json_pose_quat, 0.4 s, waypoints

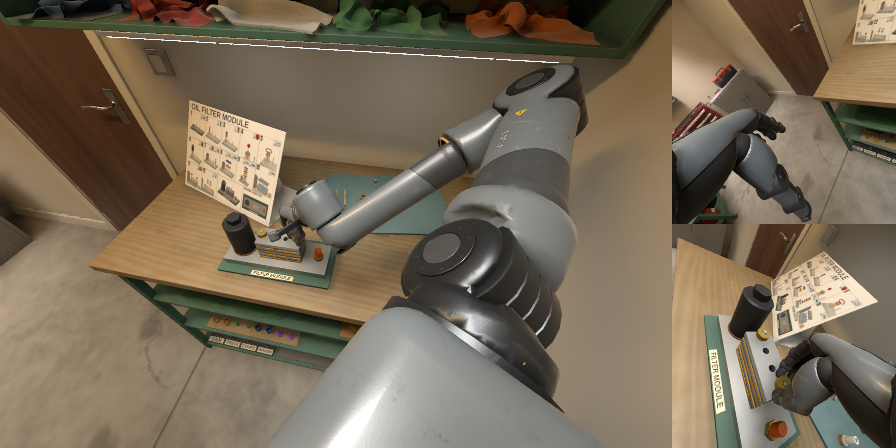R 453 -294 118, 0 1 -100, 96 -29 0, 16, tips 17 31 123, 25 62 124, 6 64 124, -13 42 57. L 541 273 255, 0 0 -100, -100 0 0, 96, tips 17 13 122, 29 -106 123, 6 -107 125, -18 -107 121. Base. Head -48 48. Camera 102 -59 623, 45 -50 -74, -74 -67 0
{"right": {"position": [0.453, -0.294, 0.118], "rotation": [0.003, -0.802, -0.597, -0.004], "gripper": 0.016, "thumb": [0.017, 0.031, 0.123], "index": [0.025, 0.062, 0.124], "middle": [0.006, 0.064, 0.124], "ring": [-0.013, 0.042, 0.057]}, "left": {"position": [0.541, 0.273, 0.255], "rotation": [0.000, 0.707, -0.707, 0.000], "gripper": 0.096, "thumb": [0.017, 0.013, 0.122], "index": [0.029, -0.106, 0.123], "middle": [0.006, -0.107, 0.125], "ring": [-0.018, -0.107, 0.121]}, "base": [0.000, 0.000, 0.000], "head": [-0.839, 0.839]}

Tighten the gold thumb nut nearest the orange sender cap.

{"right": {"position": [0.457, -0.295, 0.119], "rotation": [0.002, -0.981, -0.193, -0.001], "gripper": 0.001, "thumb": [0.020, 0.047, 0.118], "index": [0.025, 0.056, 0.122], "middle": [0.006, 0.056, 0.121]}, "left": {"position": [0.542, 0.273, 0.254]}}
